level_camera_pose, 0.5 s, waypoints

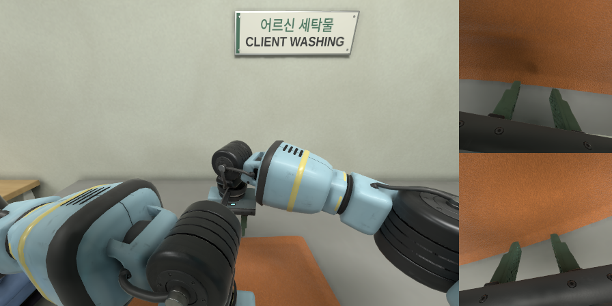R 6 348 360, 0 100 8, -100 -1 6, 47. L -26 349 120, 1 100 0, 100 -1 -7, 46. Base. Head 0 20. Camera 420, 0 34 94, 100 0 0
R502587340500600508400499506047 L493587280501600500600499493046 B500500500 E500500

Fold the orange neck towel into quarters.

R494589345499600509400499494047 L498589280501600500600499505046 E501501
